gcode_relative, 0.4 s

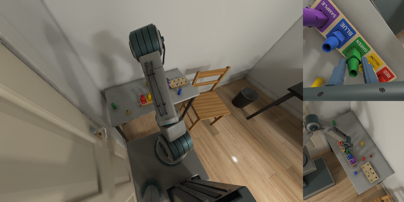R 516 -90 105, 0 -2 -100, -84 55 0, 31. Base. Head -19 55. Camera -8 127 774, 54 -18 -82, -32 -95 0

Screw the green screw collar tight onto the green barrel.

G91 G1 X-0.2 Y0.0 Z-0.5 A0.4 B0.1 C50.9 S30.8
